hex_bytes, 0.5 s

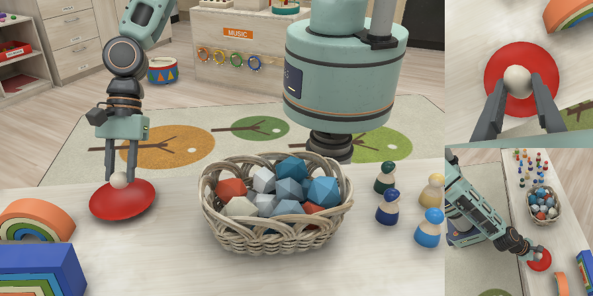R -209 406 530, -9 83 -55, -99 0 16, 29. Camera 450, -2 53 84, 100 4 0

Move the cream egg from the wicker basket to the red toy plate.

74E8038D77FB800808FF0
